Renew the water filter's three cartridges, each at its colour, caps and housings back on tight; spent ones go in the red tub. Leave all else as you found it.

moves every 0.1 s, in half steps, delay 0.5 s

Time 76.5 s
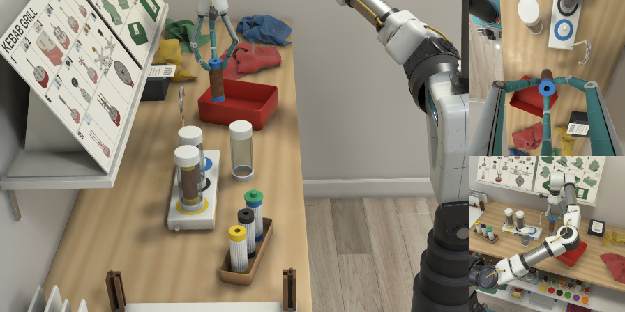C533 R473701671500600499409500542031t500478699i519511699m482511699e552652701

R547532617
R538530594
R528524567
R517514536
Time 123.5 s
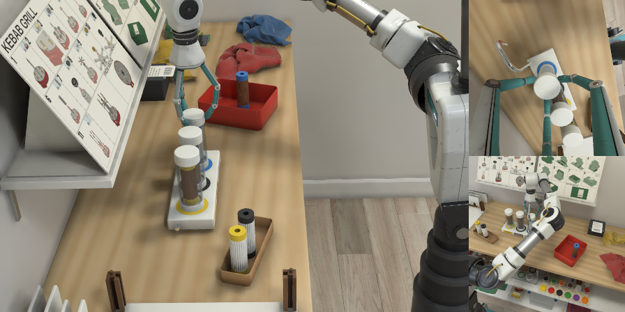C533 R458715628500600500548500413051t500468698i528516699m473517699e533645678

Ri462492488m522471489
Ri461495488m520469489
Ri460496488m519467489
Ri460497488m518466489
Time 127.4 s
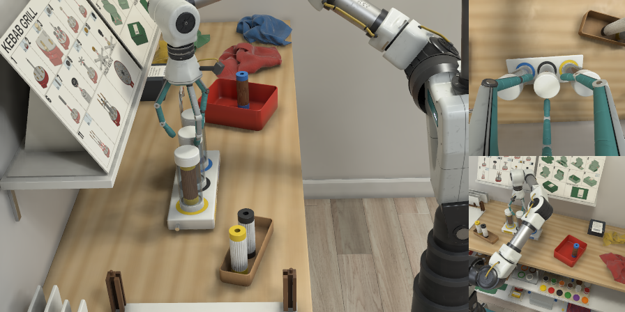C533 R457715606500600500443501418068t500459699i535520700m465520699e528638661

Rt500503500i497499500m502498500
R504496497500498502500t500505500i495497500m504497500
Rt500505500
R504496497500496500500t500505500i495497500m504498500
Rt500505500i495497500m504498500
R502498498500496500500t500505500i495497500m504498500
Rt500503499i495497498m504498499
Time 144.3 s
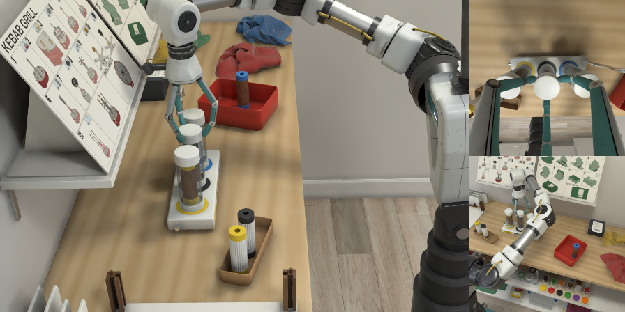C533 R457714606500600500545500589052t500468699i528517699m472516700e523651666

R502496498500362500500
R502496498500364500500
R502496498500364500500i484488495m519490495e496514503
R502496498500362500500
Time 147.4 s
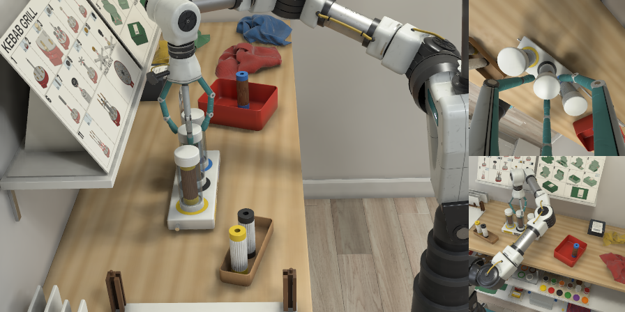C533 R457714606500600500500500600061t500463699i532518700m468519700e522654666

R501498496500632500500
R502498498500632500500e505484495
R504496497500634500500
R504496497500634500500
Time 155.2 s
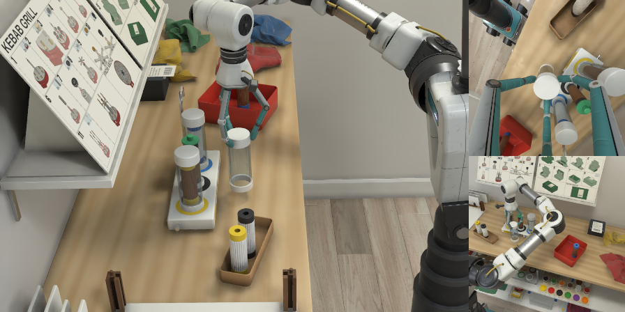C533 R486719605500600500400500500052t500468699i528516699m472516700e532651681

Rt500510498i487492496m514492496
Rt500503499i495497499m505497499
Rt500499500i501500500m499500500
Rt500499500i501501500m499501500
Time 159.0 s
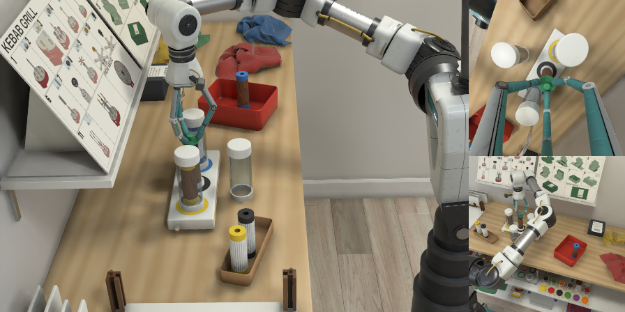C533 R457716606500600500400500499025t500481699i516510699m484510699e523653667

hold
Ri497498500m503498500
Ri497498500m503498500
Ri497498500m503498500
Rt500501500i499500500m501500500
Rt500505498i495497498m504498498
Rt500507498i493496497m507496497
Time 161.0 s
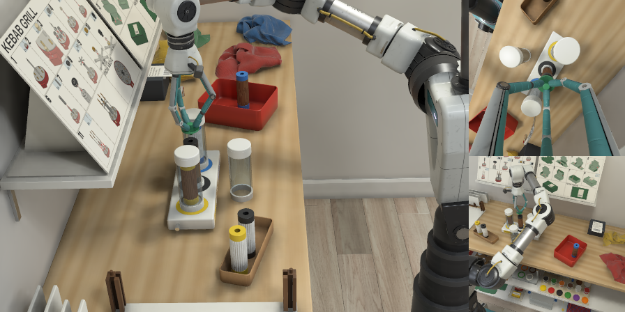C533 R458707605500600500400500504011t500487698i510505698m490505698e523649664

R569534377500522500500e486496443
R567540377500522500500e485498437
R567542377498522500500e484500432
R563542386498522500500e486502433
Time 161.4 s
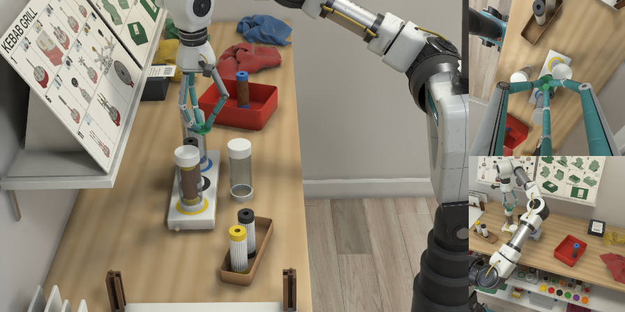C533 R467700588500600501401500516011t500487698i510505698m490505698e523643656

R557538401498522500500
R542530425498520500500
R528520454
R515512476i488495495m512495495
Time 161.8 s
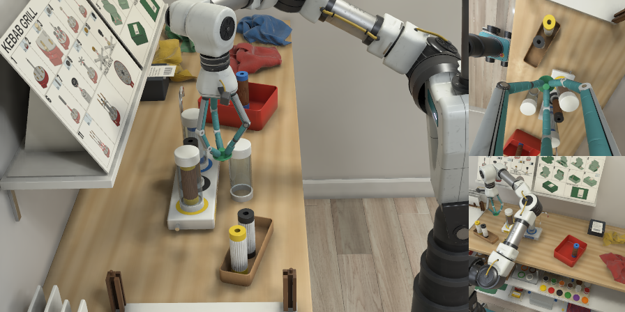C533 R479706568500600501404500529011t500487698i510505698m490505698e521641646

hold
hold
hold
hold
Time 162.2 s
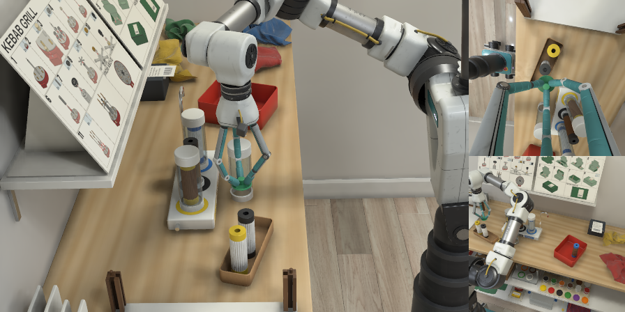C533 R489712551500600501409499541011t500487698i510505698m490505698e519641635

hold
hold
hold
R499518496
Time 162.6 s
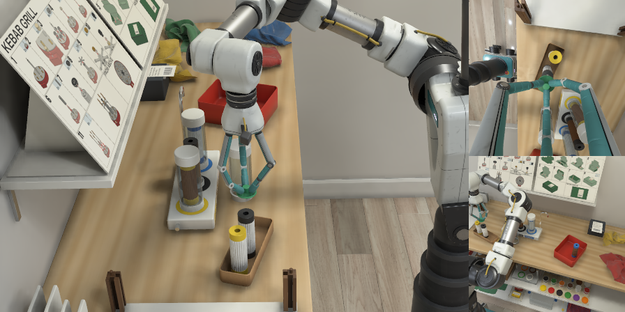C533 R490714548500600500410500543011t500487698i510505698m490505698e519642633

R495536495
R495550495
R497550494
R501542496
R504534497
R504528497
R502524498
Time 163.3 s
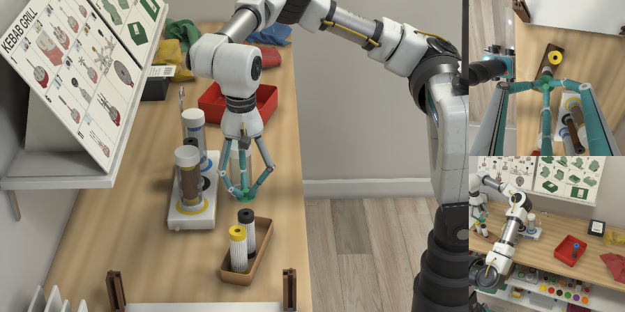C533 R490718548500600500410500543011t500487698i510505698m490505698e518643633

R502516498
hold
hold
Rt500504499i491497497m509497497
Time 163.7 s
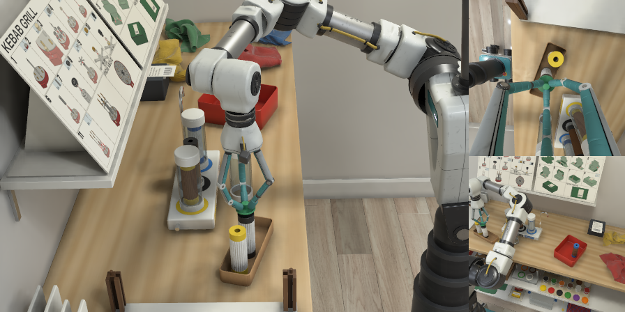C533 R489725548500600500410500543011t500487698i510505698m490505698e516647633

R502500498t500501500i497499499m503499499
Rt500499500i501500500m499500500
Rt500499500i501501500m499501500
Rt500498500i502501500m499501500
Rt500497500i502501500m498501500
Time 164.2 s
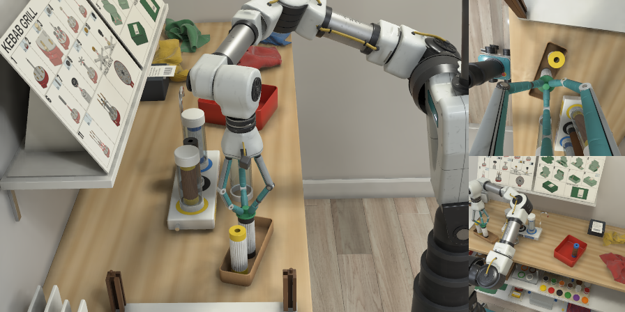C533 R489727548500600500410500543012t500486698i510505698m489505698e516648633

Rt500493500i507504500m493504500
Rt500485501i515509501m486509501
Rt500483502i517510502m484510502
Rt500490501i513508501m487509501
Rt500501500i502502500m492506501
Rt500504500i497499500m496503501
R502494498m499501501
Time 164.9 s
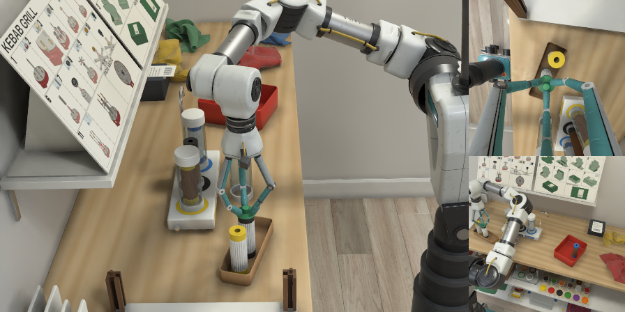C533 R489728548500600500410500543024t500480698i515508698m484508698e516648633

R502478498m501499501
R500456502m503498500e508480499
R486434528500494500500m505497500e515472522
R472418559500488500500m505497499
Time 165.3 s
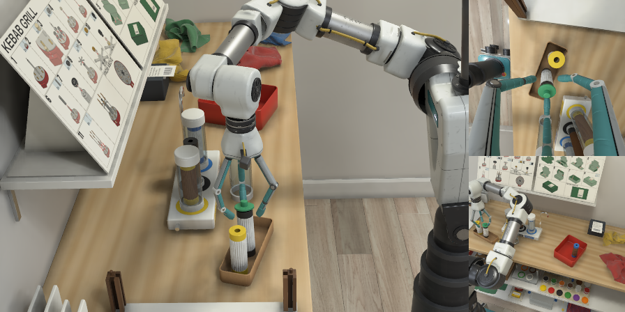C533 R489728548500600500410500543055t500469699i529516699m469519699e515648633

R458416587500484500500
R448420602502482500500
R445424607502482500500m501499500
R445430609502480500500
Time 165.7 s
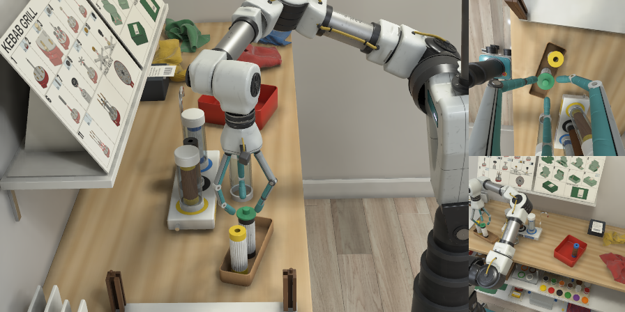C533 R489724548500600500410500543051t500470699i526515699m470518700e516647633

R443432609502480500500
R443438613502482500500
R442448615502482500500e519496548
R442464617500482500500
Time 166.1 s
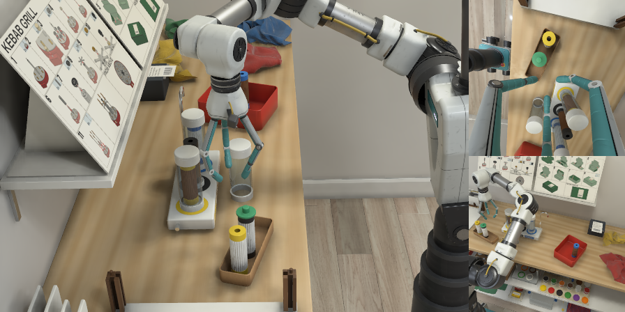C533 R481710562500600500406500534047t500470699i526515699m474515699e519643642

R442496615500482500500
R445532607502482500500
R456574585502482502500
R470602557502482502500
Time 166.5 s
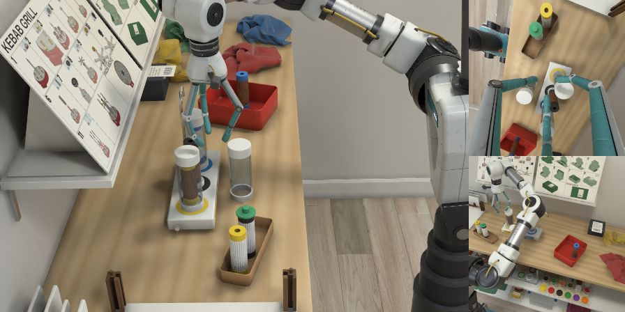C533 R471699581500600500403500524047t500470699i526515699m475515699e522642652

R486614530
R496606513e492548525
R500576502e494532515
R502546498500498500500
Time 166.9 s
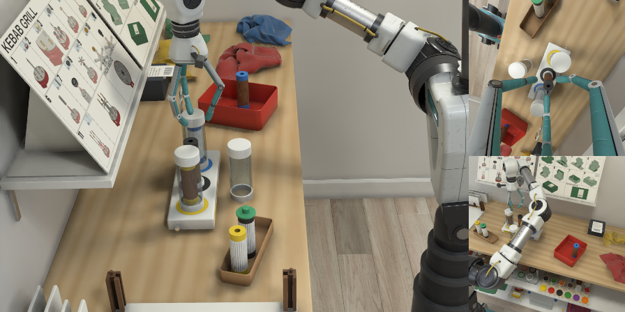C533 R461700600501600499401501513047t500470699i526515699m475515699e524644660

hold
hold
hold
hold
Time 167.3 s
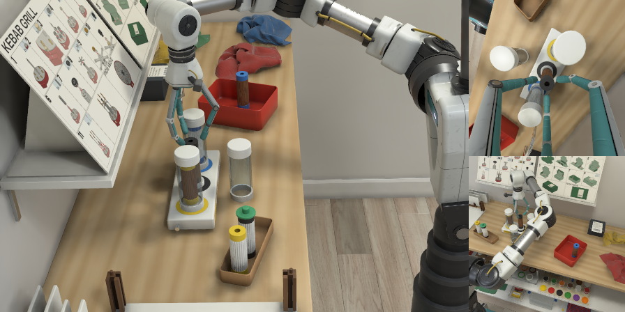C533 R457718606500600500400500507047t500470699i526515699m475515699e522653667

hold
Rt500505500i496497500m504497500
Rt500510500i491495500m508495500
Rt500504499i495497499m505497499
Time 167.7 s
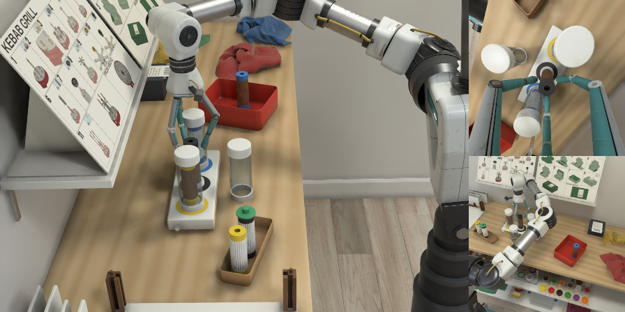C533 R457722606500600500400500506047t500470699i526515699m475515699e522655667

Rt500501500i499500500m501500500
Rt500504499i496498499m504498499
Rt500509499i490495498m509495498
Rt500512497i485491496m514492496
hold
R504488497t500510497
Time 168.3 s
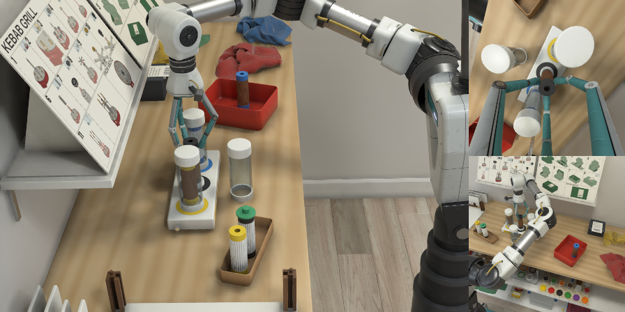C533 R457722606500600500400500506034t500477699i520512699m480511699e522655667

R504470497
R504442497
R502414498
R502390500500502500500
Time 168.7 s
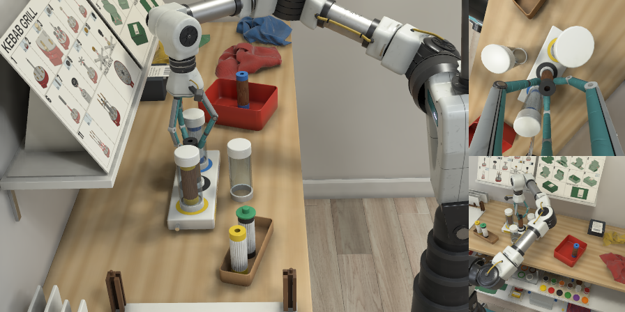C533 R457722606500600500400500506031t500479699i519511699m481511699e522655667

R503374506500504500500
R506366515502508500500e519444477
R510364525502510500500
R512370543502510502500
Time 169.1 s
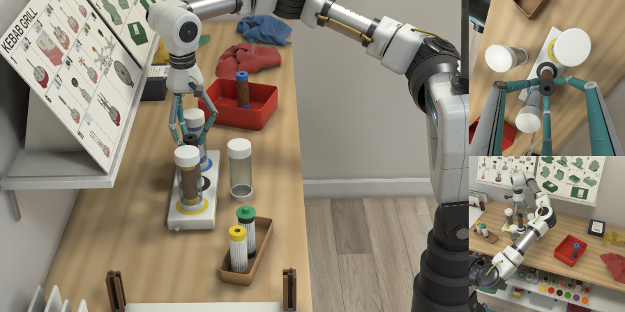C533 R457719606500600500400500506031t500479699i519511699m481511699e522654667

R515382563500510500500
R518410586500508500500
R521444608500510500500
R525484622502510500500
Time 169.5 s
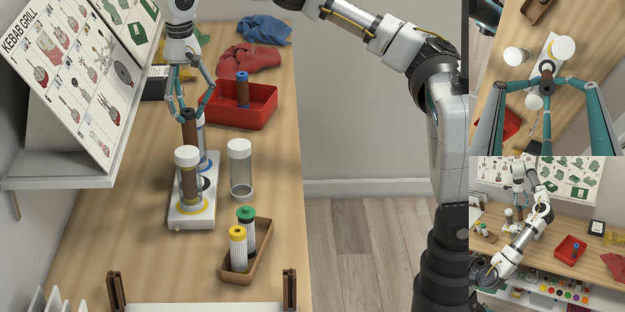C533 R457699607500600500400500508031t500479699i519511699m481511699e524646664

R526516628502510500500i486493495
R526538626502508500500e545528589
R523550622500508500500e544532585
R525554620500510500500e548536582
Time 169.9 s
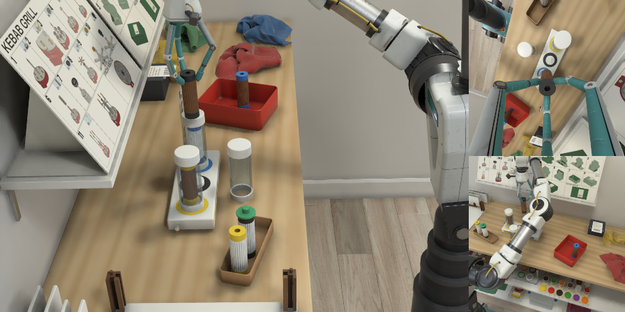C533 R459680617500600500401500514031t500479699i519511699m481511699e529638664

R525554620500510500500e547538576
R525554620500510500500
R525554620500508500500
R525556620502510500500
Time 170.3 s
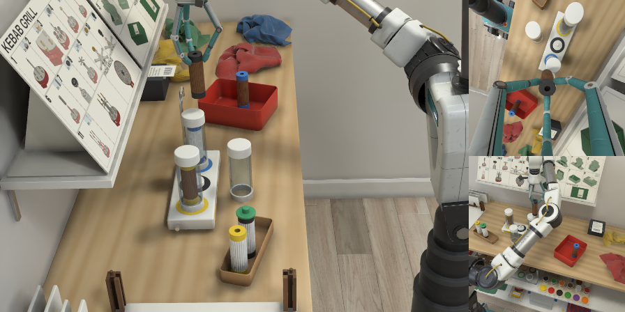C533 R462680638500600500402500519031t500479699i519512699m481511699e536640678

R523556620502510500500
R523556620502510500500
R523556620502510500500
R525556618500508500500
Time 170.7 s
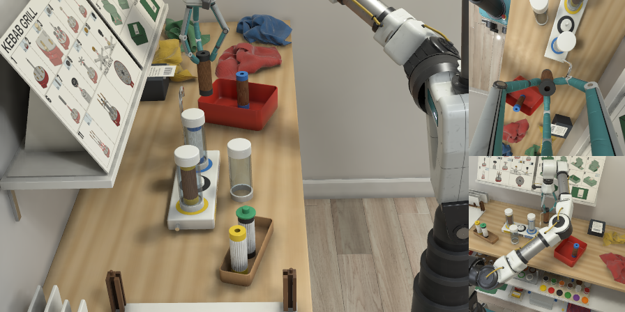C533 R466690659500600500403500524031t500479699i519512699m481511699e544646691

R525556616500510500500e539532535
R522552600e532528528
R517542574
R510528545
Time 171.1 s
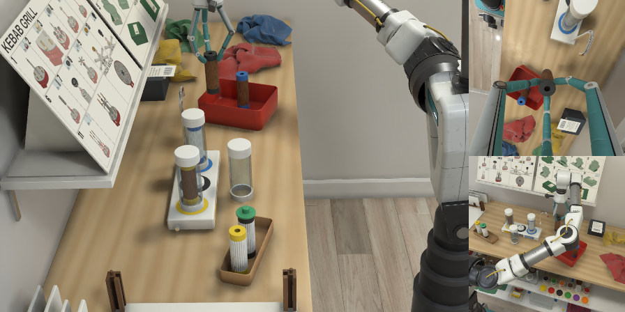C533 R469700680500600500405500530031t500479699i519512699m481511699e552653701

hold
hold
hold
hold
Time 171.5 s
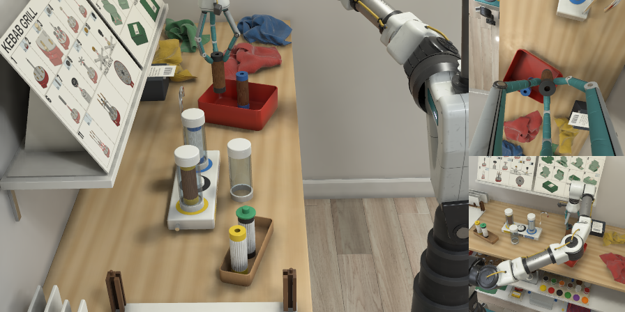C533 R472710700500600499406500535031t500479699i519512699m481511699e559659708

R504512497
R504532497
R504560497
R502580498
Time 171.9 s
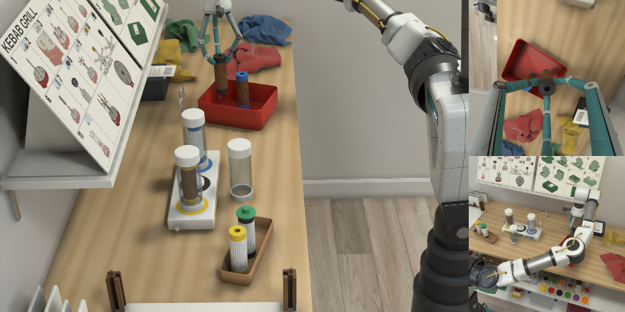C533 R473714706500600500406500535031t500479699i519512699m481511699e561661709

R502580498
R502570498
R502548498
R504532497
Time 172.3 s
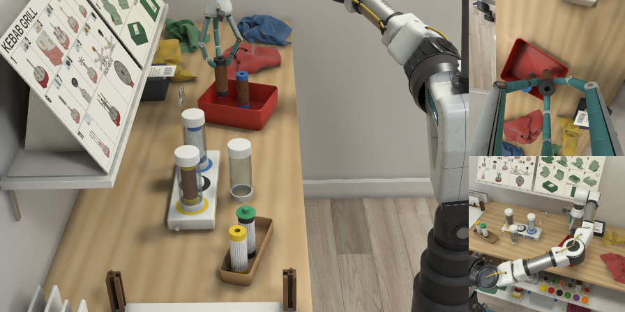C533 R473717706500600500406500535031t500479699i519512699m481511699e561662710

R502516498
hold
hold
Rt500509497i487492495m514492495
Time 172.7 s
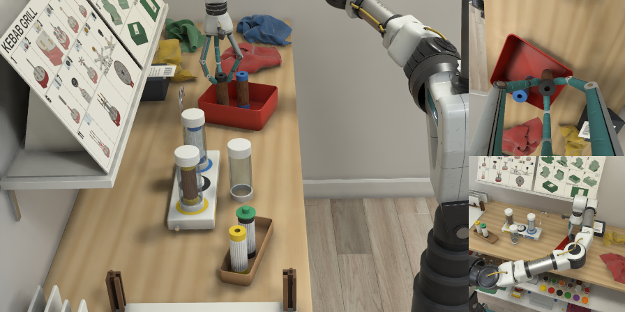C533 R473730706500600500406500535031t500479699i519512699m481511699e562667712

hold
hold
Rt500505499i493496498m507496498
Rt500501500i500501500m500500501
Rt500499500i500501500m499501500
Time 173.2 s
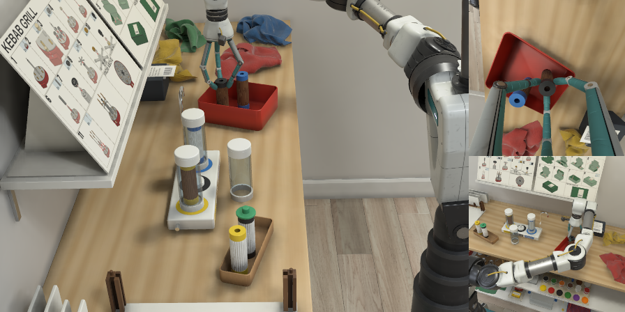C533 R473733706500600500406500535031t500479699i519512699m481511699e562669712

Rt500499500i501501500m499501500
Rt500498500i501501500m498501500
Rt500497500i502501500m498501500
Rt500492500i507503500m493504500
Rt500493500
Rt500495500
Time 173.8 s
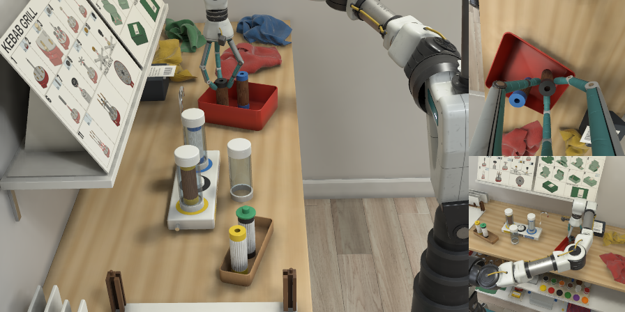C533 R473734706500600500406500535034t500477699i520512699m479512699e562669712

hold
hold
hold
R504490497
R504480497
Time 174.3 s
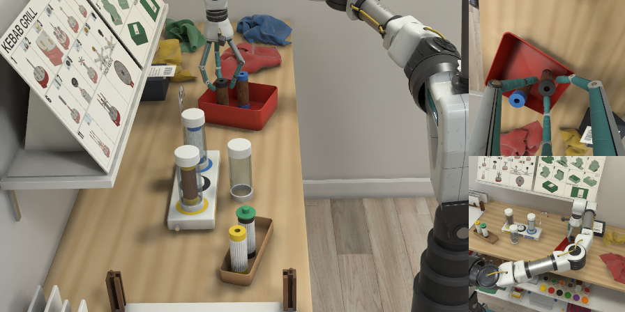C533 R473734706500600500406500535049t500470699i526515699m473516699e562669712

R502468498
R501460496
R502448488500502500500
R504430471500504500500e492470489
R508422442500506500500
R510424412502508500500
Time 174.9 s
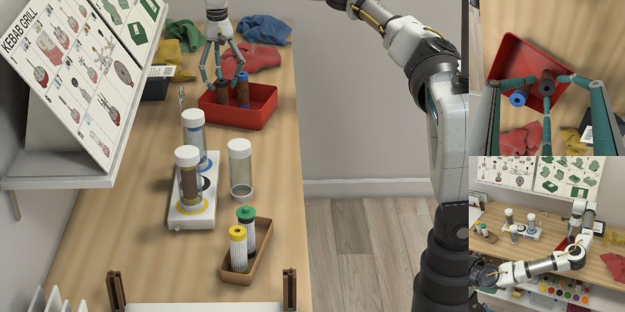C533 R473733706500600500406500535052t500468699i528516699m472516699e562668712

R512438387502508500500
R512452373500508500500
R513464367500506500500
R515474365500506500500e475480479
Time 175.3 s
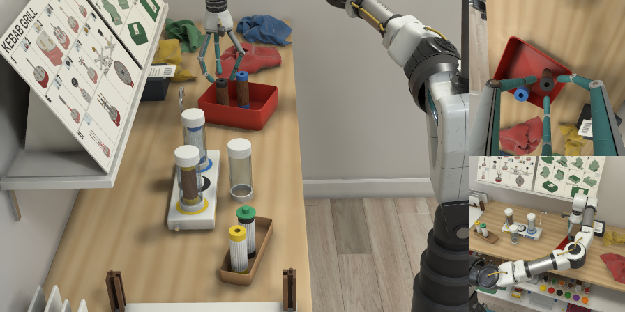C533 R473725705500600500407500536052t500468699i528516699m472516699e562666712

R515480363498506500500e470478476
R515484363498508500500e468476472
R513486363498508500500
R515490363498508498500
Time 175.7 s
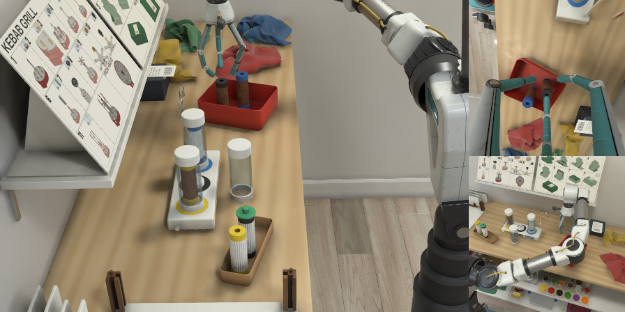C533 R475714688500600501408499540052t500468699i528516699m472516699e560660709

R514494361498508498500
R514496361498508500500e455476456
R514496361500506500500
R515498363500506500500
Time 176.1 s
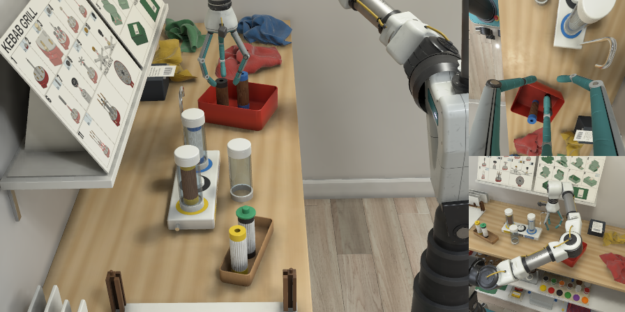C533 R477711666499600501410499544052t500468699i528516699m472516699e555656705

R515500363500506500500
R513502363498508500500
R515502363498508500500e450480432
R515500363498508500500e451476424
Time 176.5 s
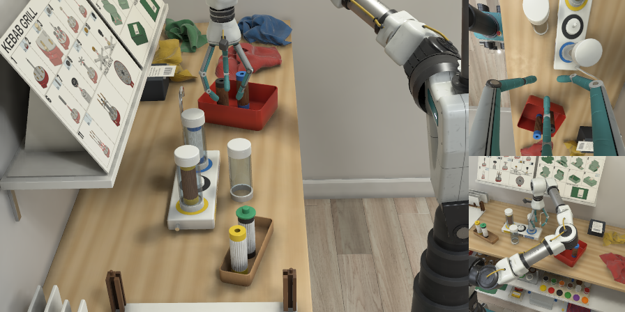C533 R480710643500600500412500548052t500468699i528516699m472516699e548652698

R515502363498508500500
R513502363498508500500
R515506363498506500500
R513506363500506500500e456488407
